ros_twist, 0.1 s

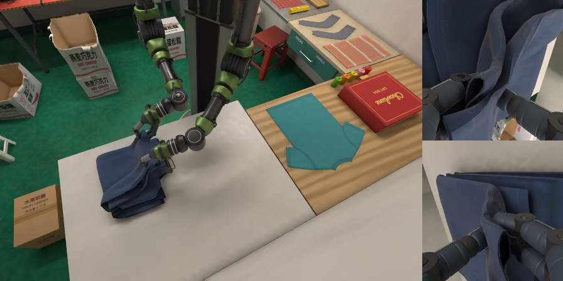R 479 -19 114, 61 -28 -74, -60 44 -67, 0, tips 0 -6 142, 12 9 145, -12 9 145. L 569 86 115, 45 -50 -74, 60 -45 66, 0, tips 0 6 141, 12 -9 145, -12 -9 144. Base. Camera 733 429 865, -46 -20 -87, -48 87 5

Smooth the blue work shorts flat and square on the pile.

right_twist: {linear: {x: -0.034, y: 0.023, z: -0.063}, angular: {x: -0.05, y: -0.15, z: 0.01}}
right_gripper: {position: 0.000}
right_thumb: {thumb_x: 0.000, thumb_y: 0.000, thumb_z: 0.000}
right_index: {index_x: 0.000, index_y: 0.000, index_z: 0.000}
right_middle: {middle_x: 0.000, middle_y: 0.000, middle_z: 0.000}
left_twist: {linear: {x: -0.032, y: 0.018, z: -0.059}, angular: {x: -0.06, y: -0.07, z: -0.01}}
left_gripper: {position: 0.000}
left_thumb: {thumb_x: 0.000, thumb_y: 0.000, thumb_z: 0.000}
left_index: {index_x: 0.000, index_y: 0.000, index_z: 0.000}
left_middle: {middle_x: 0.000, middle_y: 0.000, middle_z: 0.000}
cmd_vel: {linear: {x: 0.000, y: 0.000}, angular: {z: 0.00}}
